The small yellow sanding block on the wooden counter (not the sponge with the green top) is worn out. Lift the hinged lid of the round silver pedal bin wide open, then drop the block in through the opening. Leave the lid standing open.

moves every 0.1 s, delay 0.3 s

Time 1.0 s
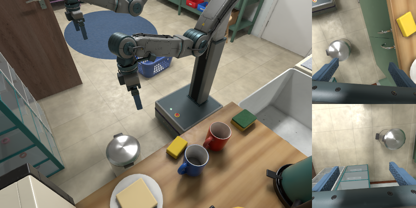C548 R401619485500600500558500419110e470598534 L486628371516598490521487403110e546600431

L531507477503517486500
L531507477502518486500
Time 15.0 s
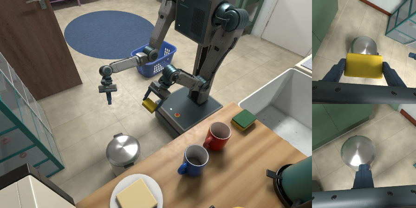C548 R427722449508579439401500487000e493682538 L494687415450583475427476564079e578697473

R500524500e499523500 L500525500e500524500
R500529500e499525500 L501529501e502526501
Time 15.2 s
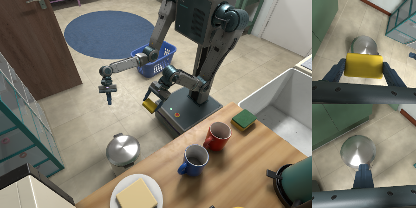C548 R427724449508579439401500487000e493684538 L495688416450583475427476564079e578698473

R500530501e499526500 L501530501e502527501
R501529501e499526500 L501529501e501527500
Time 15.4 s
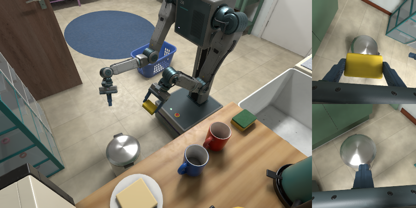C548 R427727449508579439401500487000e493687538 L494691416450583475427476564079e578702473

R501526501e500526500 L500526500e500526499
R501525500e499525500 L500525500e499525499
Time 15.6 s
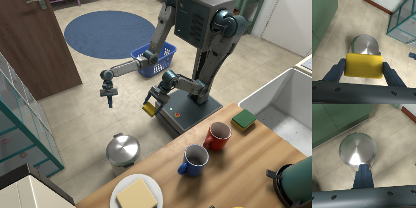C548 R427732449508579439401500487000e493691538 L494697416450583475427476564079e578706473

R500524500e499525500 L500524500e499525499
R500524500e499525500 L501523501e499525499
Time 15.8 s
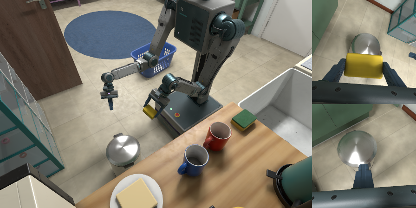C548 R427738449508579439401500487000e493696538 L494702416450583475427476564079e579711474

R500524500e499525500 L501524501e499525499
R501525501e499525500 L501525501e500526500
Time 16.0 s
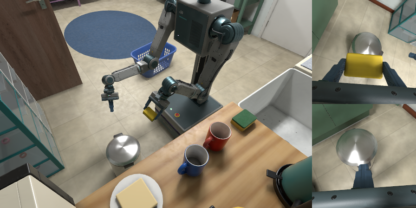C548 R427742449508579439401500487000e493701538 L494707416450583475427476564079e579716473

R501524501e499525500 L501525501e499525499
R501525501e499525500 L500525500e499525499
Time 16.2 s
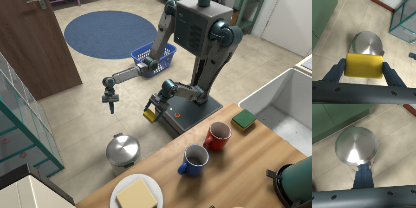C548 R427747449508579439401500487000e493705538 L494712415450583475427476564079e579720473

R500523500e499525500 L500523500e499525499
R500524500e499525500 L500524500e499525499
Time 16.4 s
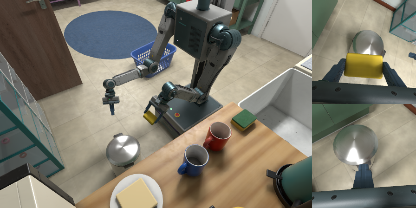C548 R427752449508579439401500487000e493710538 L494716416450583475427476564079e579725473

R500523500e499525500 L501523501e499525499
R501524500e499525500 L501524501e499525499
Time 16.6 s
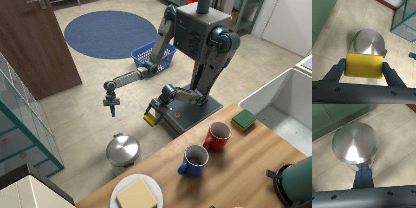C548 R427756449508579439401500487000e493714538 L494721416450583475427476564079e579730474

R501524500e500525500 L501523501e499525499
R500523501e499525500 L501524500e499525499
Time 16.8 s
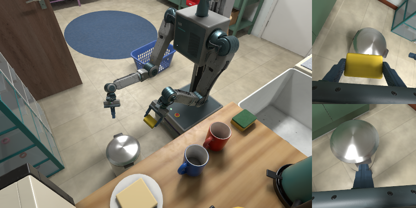C548 R427761449508579439401500487000e493719538 L494725415450583475427475564079e579734473

R500524501e499525500 L500524500e499525499
R500524501e499525500 L500524500e499525499
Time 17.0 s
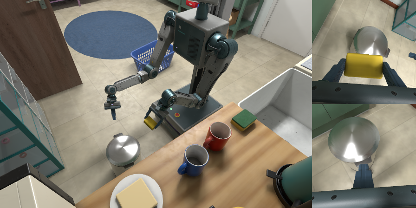C548 R427765449508579439401500487000e493723538 L494730416450583475427475564079e579739473

R501525500e500525500 L500525501e499525500
R501524500e500525500 L501524501e499525500
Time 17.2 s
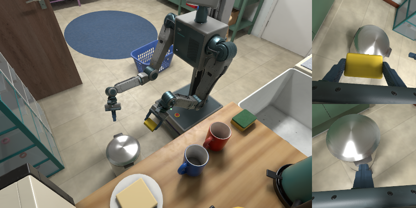C548 R427770449508579439401500487000e493728538 L494734416450583475427476564079e579743473

R501524500e500525500 L501524501e500525500
R500522500e499525500 L501522500e499525499
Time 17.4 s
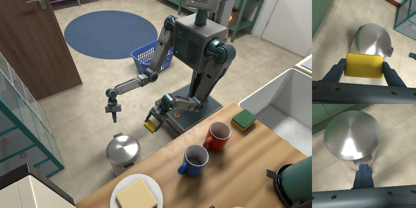C548 R427774449508579439401500487000e493733538 L494739415450583475427476564079e579748473

R500519500e499525500 L500519500e496524497
R500513500e499521500 L500513500e496520497
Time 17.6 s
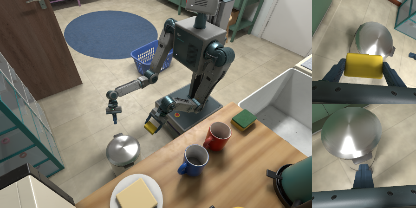C548 R427779449508579439401500487000e493737538 L494743416450583475427476564079e579752473

R500507501e499513500 L500507501e497512498
L501502501
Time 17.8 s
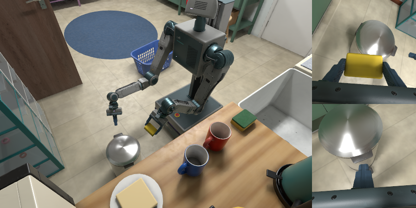C548 R427783449508579439401500487000e493742538 L494748416450583475427476564079e579757473

hold
hold
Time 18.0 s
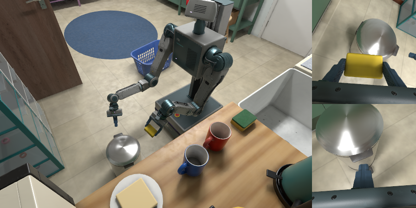C548 R427786449508579439401500487000e493746538 L494751415450583475427476564079e578761473

hold
hold
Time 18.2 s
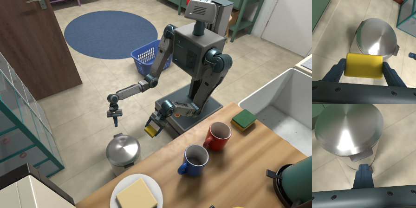C548 R427787449508579439401500487000e493747538 L494751416450583475427475564079e578762473

hold
R500513500498500500500
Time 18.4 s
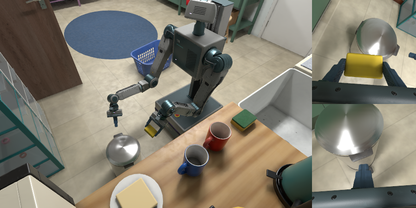C548 R427787449508579439401500487000e493747538 L494751416450583475427475564079e578762473

R499527499497500500500
R500538497495500500500
R500538495495500500500
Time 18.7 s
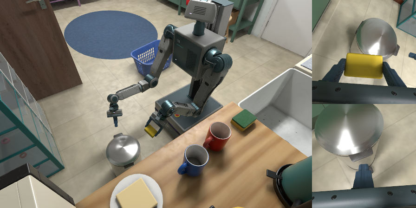C548 R427787449508579439401500487000e493747538 L494752416450583475427475564079e578762473

R502534494495501500500
R502527493496501500500
